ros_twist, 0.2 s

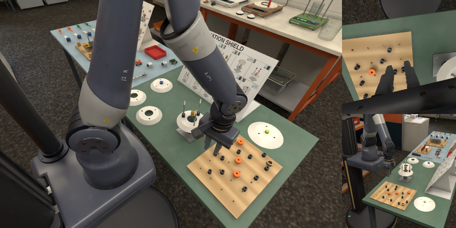R 343 -156 121, -1 1 -100, -17 99 1, 24. Base. Camera 11 -330 644, 45 52 -72, 77 -64 2

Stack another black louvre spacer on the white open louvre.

twist: {linear: {x: -0.041, y: -0.090, z: -0.159}, angular: {x: -0.01, y: 0.00, z: 0.33}}
gripper: {position: 0.024}
cmd_vel: {linear: {x: 0.000, y: 0.000}, angular: {z: 0.00}}
